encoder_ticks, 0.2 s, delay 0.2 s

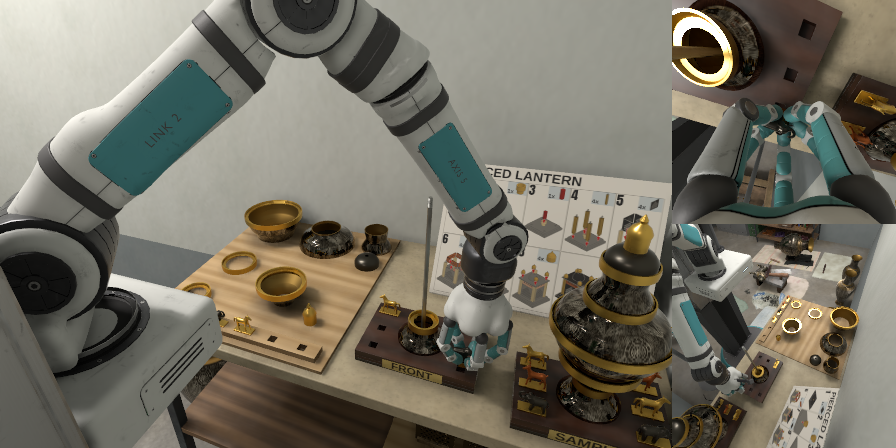R joints 51 45 101 8 35 70, 414 -403 64, 5 6 -100, -60 -80 -8, 14, tips 0 -17 146, 13 -4 145, 9 12 144, -8 11 144, -18 -5 146. Torso joints 760. Base. Camera -187 -435 641, 80 36 -48, 38 -92 -5
2626,2562,3192,2137,2448,2841,14,0,-17,146,13,-4,145,9,12,144,-8,11,144,-18,-5,146,760,0,0,2048

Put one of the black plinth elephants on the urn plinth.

2611,2575,3172,2085,2471,2900,12,0,-15,145,13,-4,144,8,12,144,-8,11,144,-15,-6,145,760,0,0,2048
